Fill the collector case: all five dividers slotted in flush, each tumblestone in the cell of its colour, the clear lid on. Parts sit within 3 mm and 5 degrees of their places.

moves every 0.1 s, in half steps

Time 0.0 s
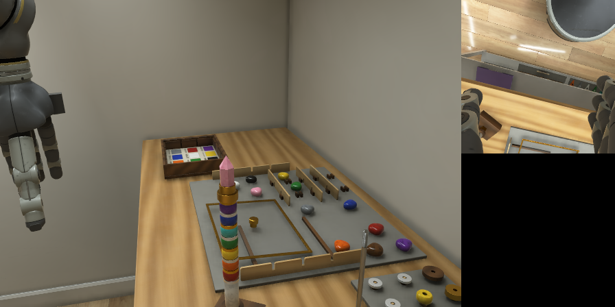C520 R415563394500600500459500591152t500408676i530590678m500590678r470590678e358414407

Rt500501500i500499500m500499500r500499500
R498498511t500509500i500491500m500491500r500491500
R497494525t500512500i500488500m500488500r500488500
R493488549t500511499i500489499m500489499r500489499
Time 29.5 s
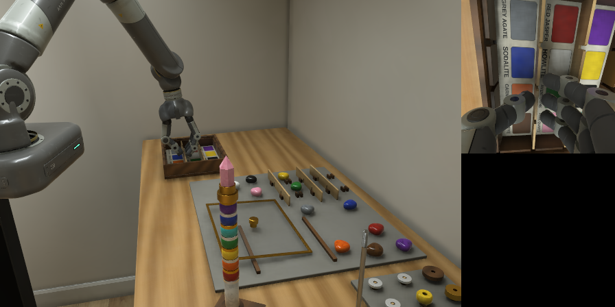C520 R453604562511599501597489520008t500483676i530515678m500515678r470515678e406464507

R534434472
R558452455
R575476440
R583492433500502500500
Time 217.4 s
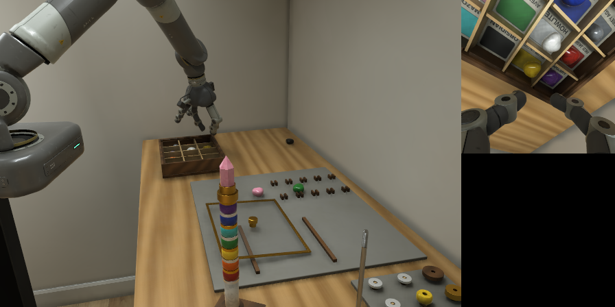C520 R473594584513596524431491572033t500471676i530625656m500527678r470625657e434472493

R557490425494556505500
R557500425494556505500
R559502424495558504500
R558500423495558504500
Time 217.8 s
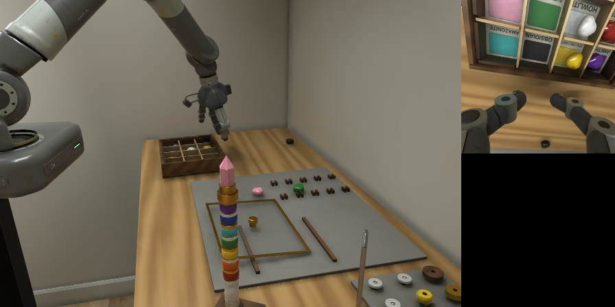C520 R487594567517598514470492595033t500471676i530625656m500527678r470625657e432468490

R558500423495556507500
R561502423495556507500
R561502423495558507500
R558502423498558506500
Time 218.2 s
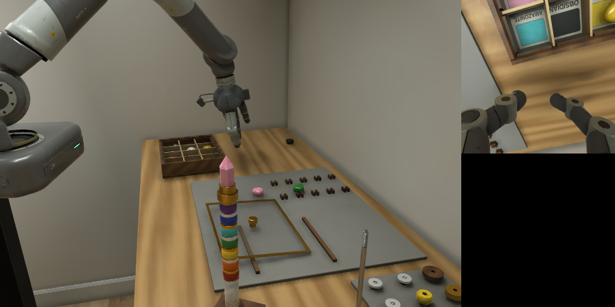C520 R500594549516599504515494599033t500471676i530625656m500527678r470625657e434468488

R558502423498556506500
R561502423500556507500
R561502423501556506500
R560502420501558506500
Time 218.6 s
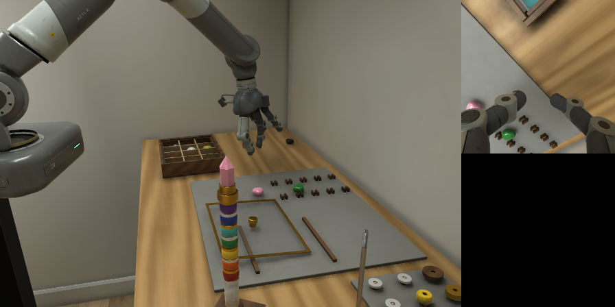C520 R511594534512599499551495586033t500471676i530625656m500527678r470625657e439471484

R559500422503558507500
R561500423503556507500
R561502423504556505500
R559504422504556505500
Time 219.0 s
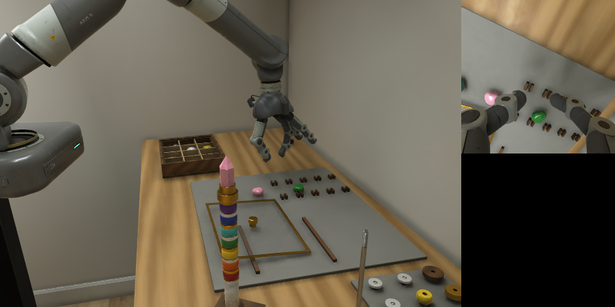C520 R526595514505600497587497549033t500471676i530625656m500527678r470625657e446475479

R559504422505556503500
R558510423505554503500
R550516430503548502500
R536522452504534501500
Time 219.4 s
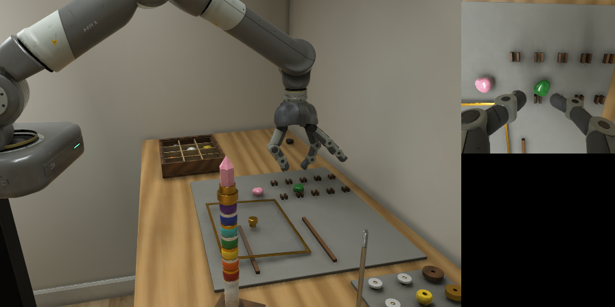C520 R538598498501600499599499512033t500471676i530625656m500527678r470625657e453482474

R520522475503518499500
R507514490500508500500
hold
R500500500
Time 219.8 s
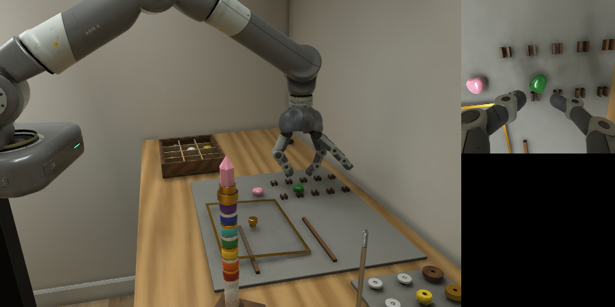C520 R540600496501600500600499506033t500471676i530625656m500527678r470625657e455485472

hold
R500502500t500495500m500504500
R499516504t500494500m500505500
R499532509t500495500
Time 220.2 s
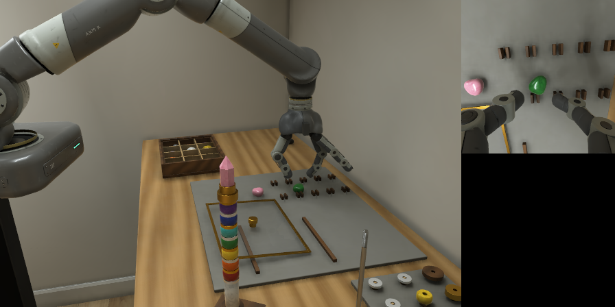C520 R540603497501600500600499506041t500467676i530625656m500531678r470625657e455485472

R500542507
R501542503
R500534500
R498524499
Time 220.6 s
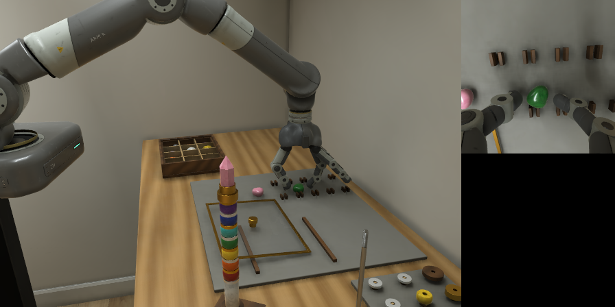C520 R540611497501600500600499507043t500466676i530625656m500532678r470625657e458490474

R498514499
hold
hold
hold
Rt500508500i500501499m500496501r500501499
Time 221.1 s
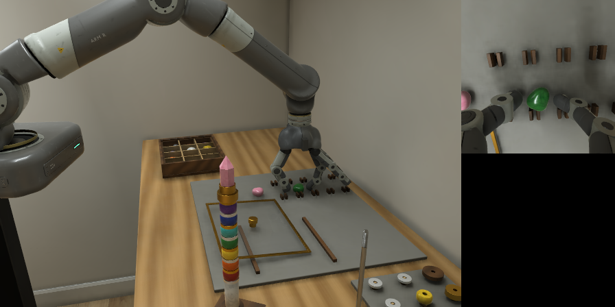C520 R540612497501600500600499507043t500466676i530625656m500532678r470625657e458491474

Rm500492498
Rm500492498
Rm500492498
Rm500492498
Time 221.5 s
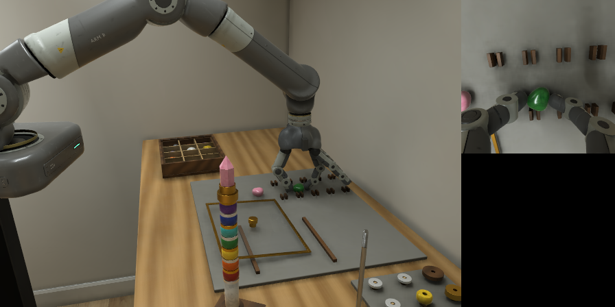C520 R540612497501600500600499507028t500473676i530626656m500524676r470626656e458491474

Rm500492498
Rt500502499m500492497
Rt500503499
Rt500505498m500494498
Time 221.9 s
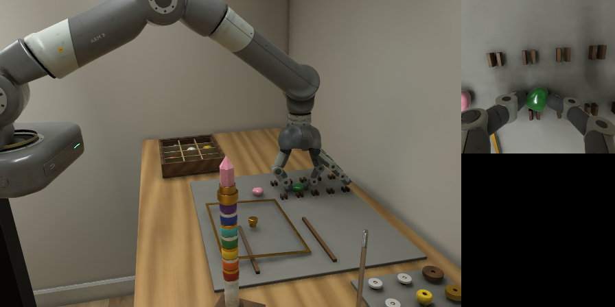C520 R540612497501600500600499507026t500471676i530626656m500521675r470626656e458491474

Rt500506498
Rt500508497
hold
R501498498
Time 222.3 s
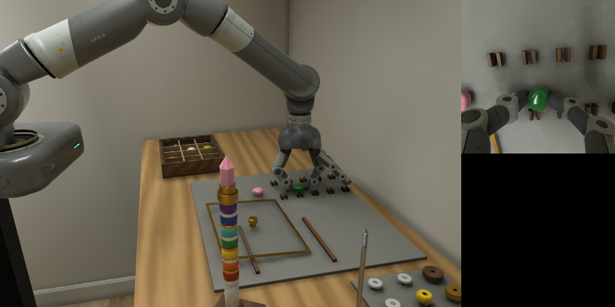C520 R540612497501600500600499507026t500473675i530626656m500522676r470626656e458491474

R501494498
R500490500
R500484500
R500482500
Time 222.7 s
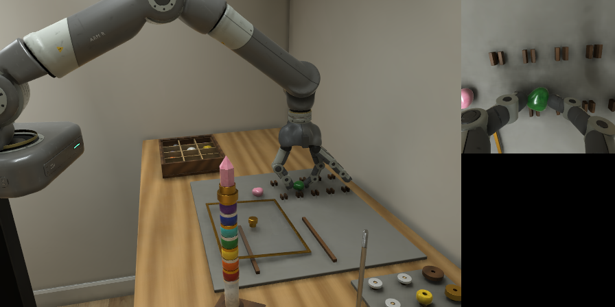C520 R540610497501600500600499506026t500473675i530626656m500522676r470626656e458490473

R500488500
hold
hold
R499476502
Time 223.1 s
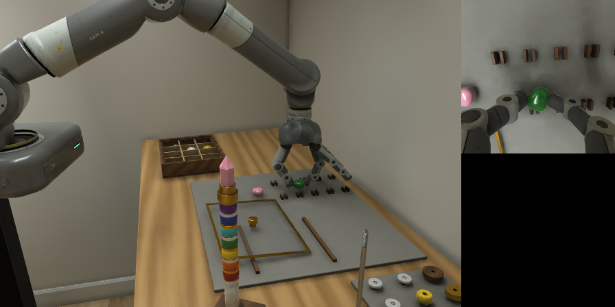C520 R540608497501600500600499507026t500473675i530626656m500522676r470626656e457489473

R494452505
R472442522500506500500
R448448540500512500500
R430462556500516500500
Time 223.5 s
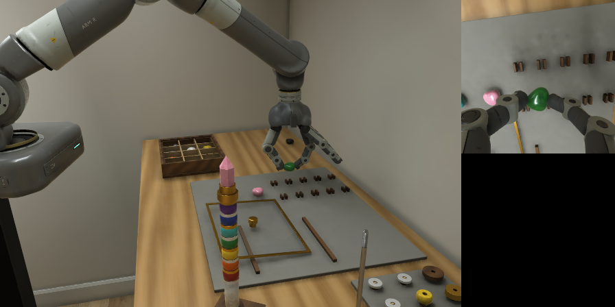C520 R532597504502600500600498500026t500473675i530626656m500522676r470626656e451480475

R422478560500518500500
R420490564499518502500
R419494565499518502500
R419494565499518502500
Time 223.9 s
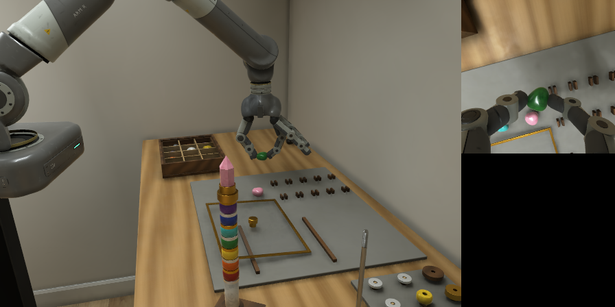C520 R514594518502600500599498486026t500473675i530626656m500522676r470626656e440471483

R417492564500518500500
R418492563500518500500
R420492564499516502500
R420494564499516502500
